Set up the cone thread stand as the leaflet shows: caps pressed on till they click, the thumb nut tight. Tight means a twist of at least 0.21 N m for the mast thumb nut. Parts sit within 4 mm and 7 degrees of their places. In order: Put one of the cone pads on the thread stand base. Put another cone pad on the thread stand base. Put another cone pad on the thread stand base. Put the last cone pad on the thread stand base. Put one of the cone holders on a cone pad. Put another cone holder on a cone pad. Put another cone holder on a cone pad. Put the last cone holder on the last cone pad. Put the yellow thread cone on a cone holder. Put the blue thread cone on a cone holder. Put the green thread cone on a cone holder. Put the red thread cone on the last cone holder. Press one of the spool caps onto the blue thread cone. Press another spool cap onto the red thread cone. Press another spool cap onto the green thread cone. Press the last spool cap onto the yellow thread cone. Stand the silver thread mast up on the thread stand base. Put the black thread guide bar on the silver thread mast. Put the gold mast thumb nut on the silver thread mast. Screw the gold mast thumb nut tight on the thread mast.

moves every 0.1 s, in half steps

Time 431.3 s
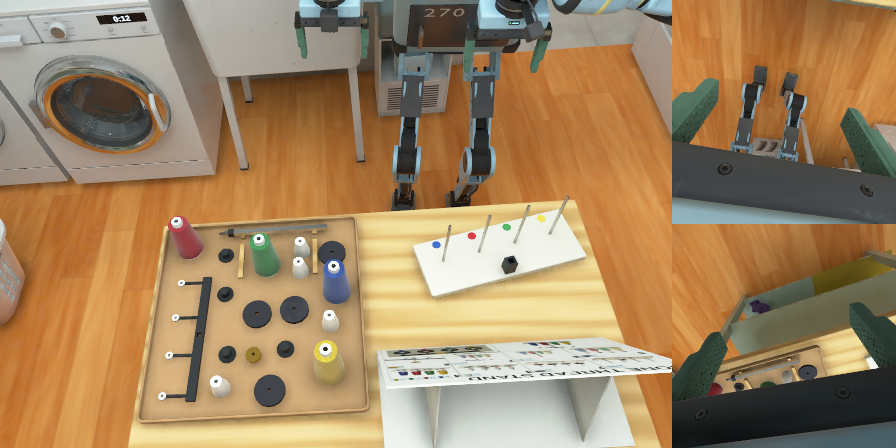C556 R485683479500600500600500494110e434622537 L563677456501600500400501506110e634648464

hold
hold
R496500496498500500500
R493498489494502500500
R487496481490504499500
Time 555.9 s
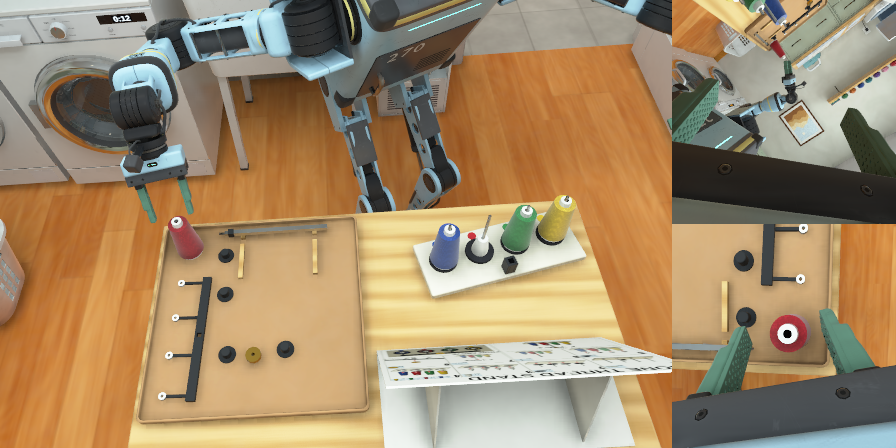C556 R402718406512587451403500476062e393693505 L629674415409538485481427434110e649673491

R500560504e509520515
R500550500e507520509
R500530500
hold
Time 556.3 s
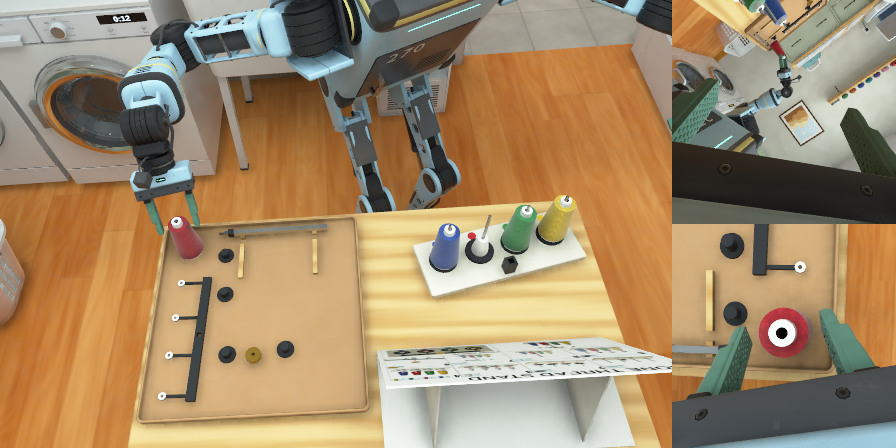C556 R402728406512587451403500476062e395697508 L629674415409538485480427434110e649673491

hold
R500500500500500500460
R500500500500500500460
R500500500500500500460
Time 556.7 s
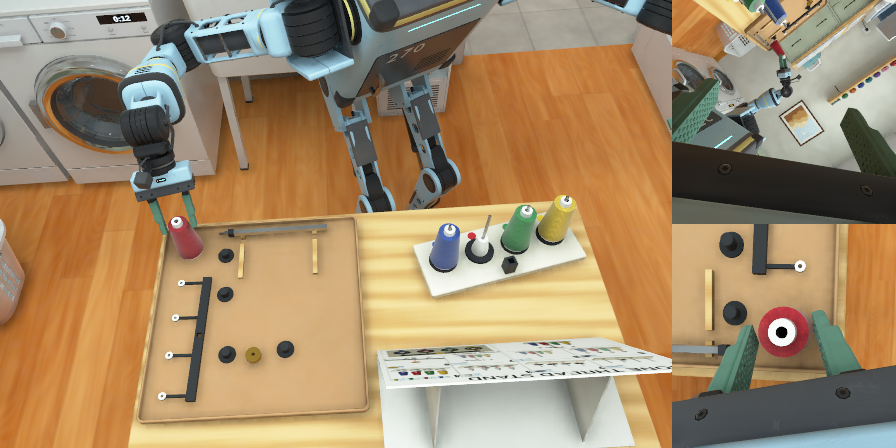C556 R402729406512587451403500476042e395697508 L629674415409538485480427434110e649673491

R500500500500500500460
R500496500500500500490
R500484500500500500490
R500470498500500500490
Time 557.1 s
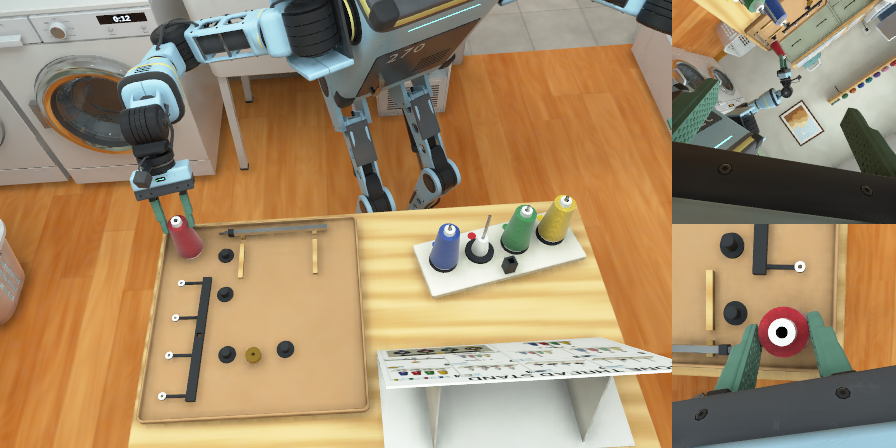C556 R402727406512587451403500476041e394696508 L629674415409538485480427434110e649673491

R500466500
R500468500e497494492
R500480500
hold
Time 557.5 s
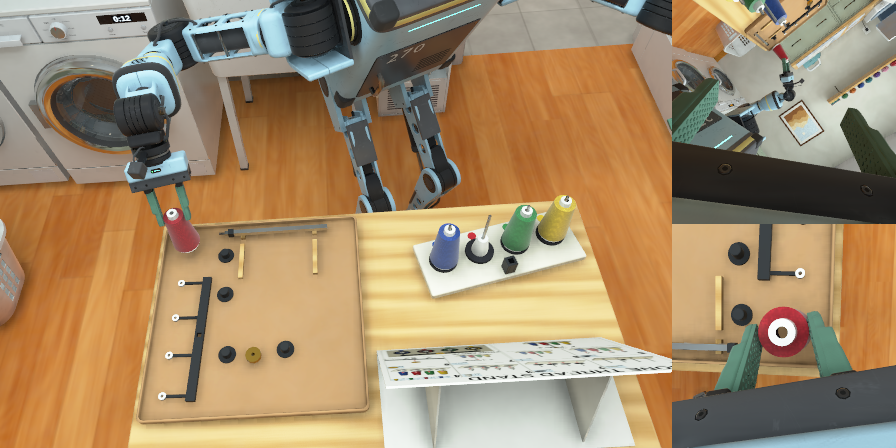C556 R402721406512587451403500476041e394694506 L629674415409538485480427434110e649673491

hold
hold
R530492496
R563482491
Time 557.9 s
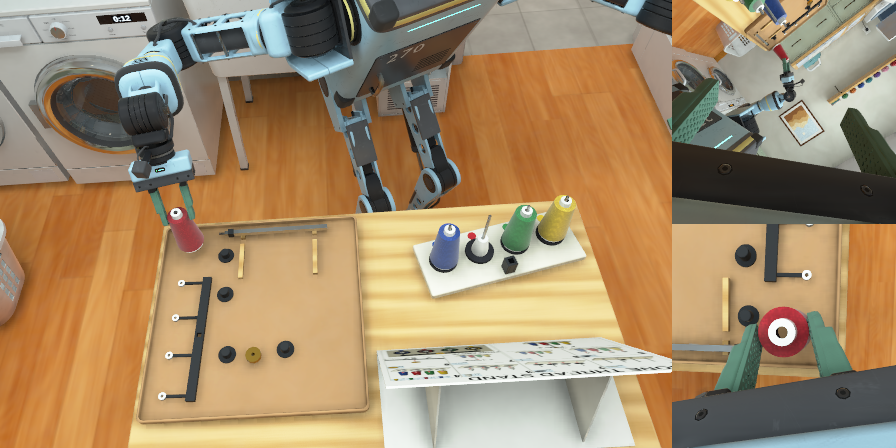C556 R406720405512587451403500476041e393694506 L629674415409538485480427434110e649673491

R587476487e493494467
R601474486e489490455
R606472484e488484443
R606472484500500498500e489480433
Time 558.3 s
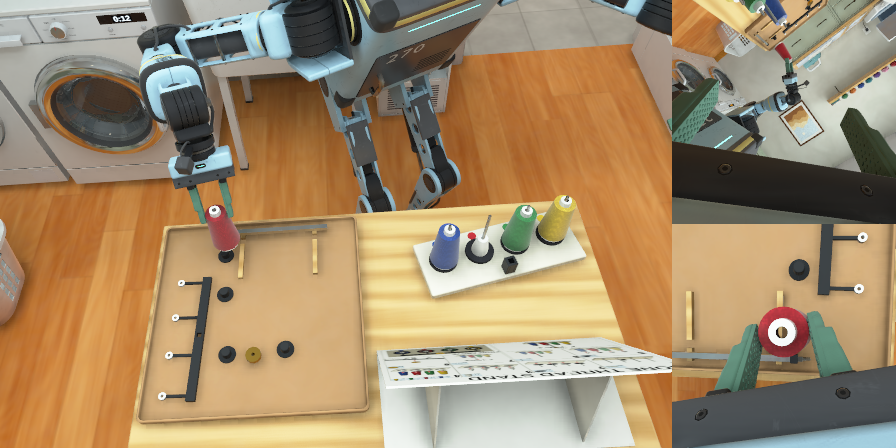C556 R428714402511587451403499476041e391691497 L629674415409538485480427434110e649674491

R606470484e492476421
R607472486e495470413
R608472484e502464400
R608472484e511460390
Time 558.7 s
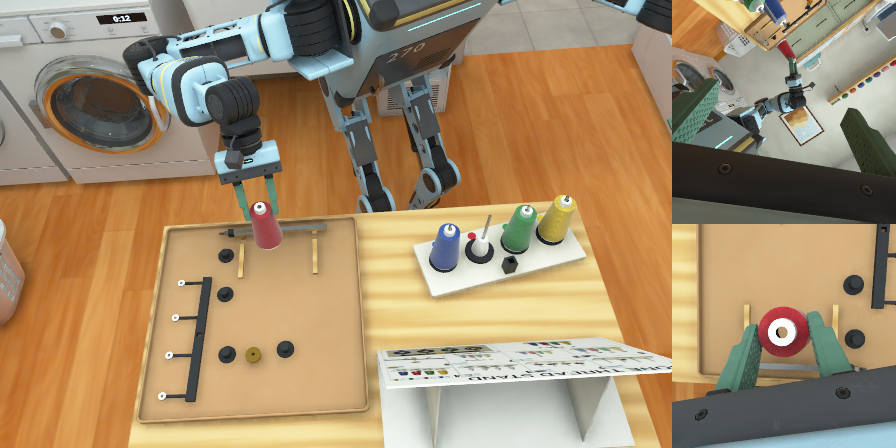C556 R451708398512587452403500476041e390684477 L629674415409538485480427434110e649673491

R607472488e521460385
R609470490
R607472496
R608472498
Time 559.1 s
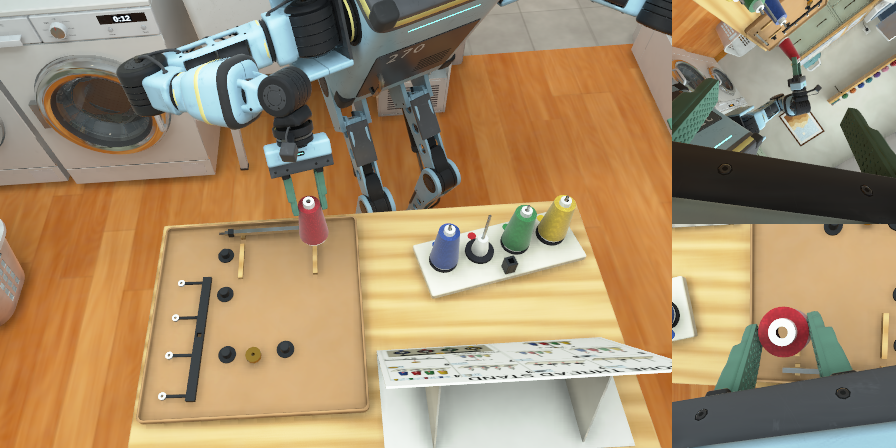C556 R475702397512587452403500476041e397675452 L629674415409538485480427434110e649673491

R606472502498500500500
R606472506e580444398
R608472510e592442405
R607472512500500500500e599444413
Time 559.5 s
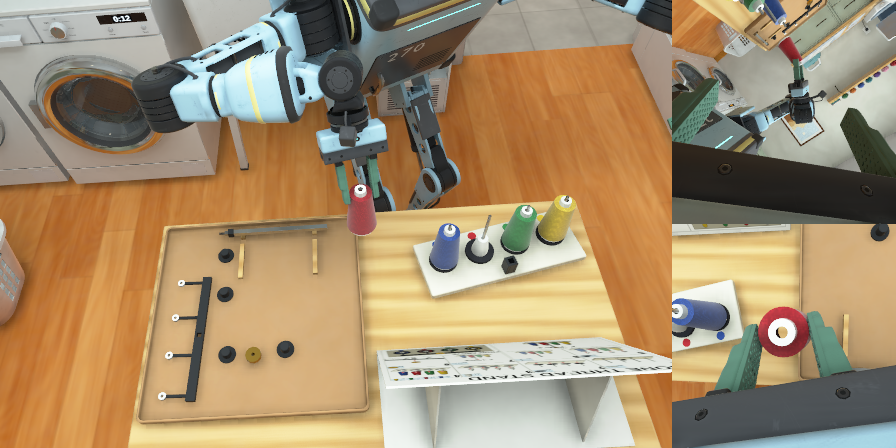C556 R498696398512587451403500476041e413663430 L629674415409538485480427434110e649673491

R605474516e606448426
R605470518e609448438
R607470518e610452448
R605472518e615454461
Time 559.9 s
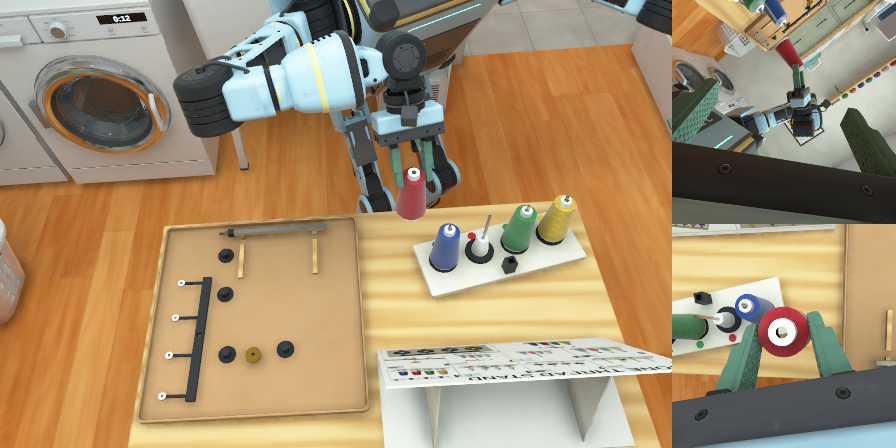C556 R522690402512587452403500476041e437652415 L629674415409538485480427434110e649673491

R607474518498500500500e617456471
R605474518e616462481
R607476518e615468489
R603482518e607474496
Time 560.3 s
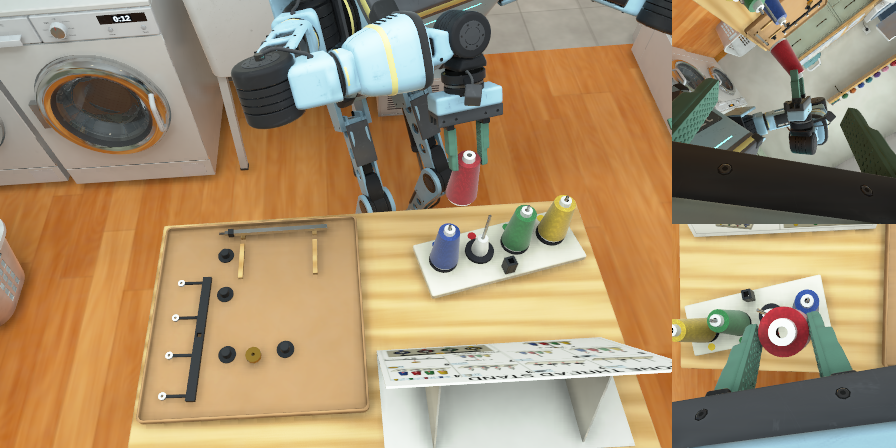C556 R545685406512587452403500476041e462643410 L629674415409538485480427434110e649673491

R573512514
R540536507
R514530501
hold
